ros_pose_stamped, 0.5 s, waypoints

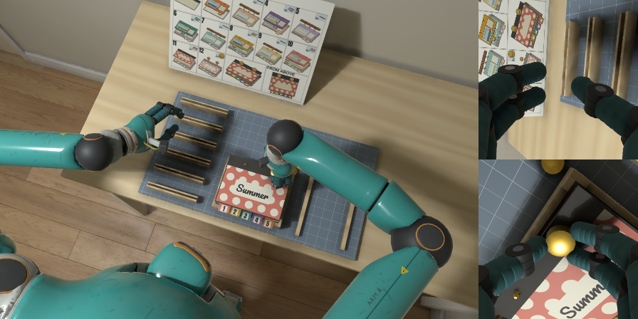R 444 -120 903, 0 0 -100, -78 -62 0, 16, tips 0 -17 145, 12 18 146, -12 14 146. L 467 147 975, 69 -33 -64, -69 -2 -73, 20, tips 0 19 146, 12 -18 147, -12 -18 147. Base. Camera 164 -121 1839, 29 10 -95, 31 -95 0
right_pose: {position: {x: 0.4442, y: -0.1197, z: 0.9026}, orientation: {x: -0.901, y: 0.434, z: 0.001, w: 0.000}}
right_gripper: {position: 0.0160}
right_thumb: {thumb_x: 0.0000, thumb_y: -0.0171, thumb_z: 0.1451}
right_index: {index_x: 0.0115, index_y: 0.0177, index_z: 0.1461}
right_middle: {middle_x: -0.0115, middle_y: 0.0144, middle_z: 0.1459}
left_pose: {position: {x: 0.4670, y: 0.1472, z: 0.9754}, orientation: {x: -0.601, y: 0.679, z: -0.388, w: 0.167}}
left_gripper: {position: 0.0202}
left_thumb: {thumb_x: 0.0000, thumb_y: 0.0195, thumb_z: 0.1458}
left_index: {index_x: 0.0115, index_y: -0.0177, index_z: 0.1468}
left_middle: {middle_x: -0.0115, middle_y: -0.0180, middle_z: 0.1468}
base: {forward: 0.0000, left: 0.0000, turn_left: 0.000}

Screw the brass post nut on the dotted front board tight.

right_pose: {position: {x: 0.4455, y: -0.1238, z: 0.9025}, orientation: {x: -0.532, y: 0.847, z: -0.003, w: 0.001}}
right_gripper: {position: 0.0009}
right_thumb: {thumb_x: 0.0000, thumb_y: -0.0093, thumb_z: 0.1423}
right_index: {index_x: 0.0115, index_y: 0.0130, index_z: 0.1445}
right_middle: {middle_x: -0.0115, middle_y: 0.0105, middle_z: 0.1446}
left_pose: {position: {x: 0.4671, y: 0.1466, z: 0.9755}, orientation: {x: -0.600, y: 0.679, z: -0.388, w: 0.167}}
left_thumb: {thumb_x: 0.0000, thumb_y: 0.0200, thumb_z: 0.1459}
left_index: {index_x: 0.0115, index_y: -0.0178, index_z: 0.1468}
base: {forward: -0.0001, left: -0.0002, turn_left: 0.000}
